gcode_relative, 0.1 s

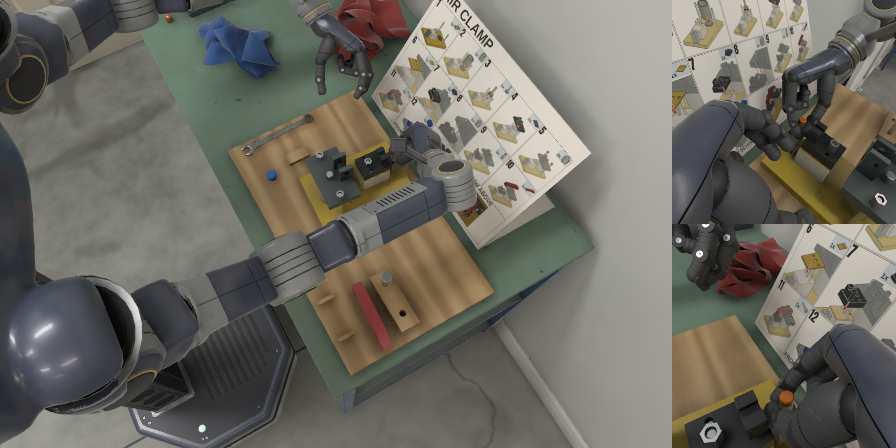R 611 14 85, -35 43 -83, 75 66 2, 0, tips 18 38 123, 17 52 124, 6 45 62, -10 43 56, -22 42 51. L 565 149 159, -46 -62 -64, -80 60 0, 53, tips 15 -13 125, 24 -81 126, 7 -81 126, -10 -40 66, -21 -39 59. Base. Camera 267 -411 1049, 16 33 -93, 88 -48 -2

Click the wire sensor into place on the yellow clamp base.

T1 G91 G1 X0.0 Y0.0 Z0.0 A0.0 B0.0 C0.0 S5.4
T1 M100 (thumb) -0.9 -5.0 0.8
T1 M100 (index) -0.6 6.0 0.2
T1 M100 (middle) 0.0 -0.5 3.5
T1 M100 (ring) 0.6 -2.1 2.1
T1 M100 (little) -0.5 -1.5 3.0
T2 G91 G1 X0.0 Y0.0 Z0.0 A0.0 B0.0 C0.0 S53.3
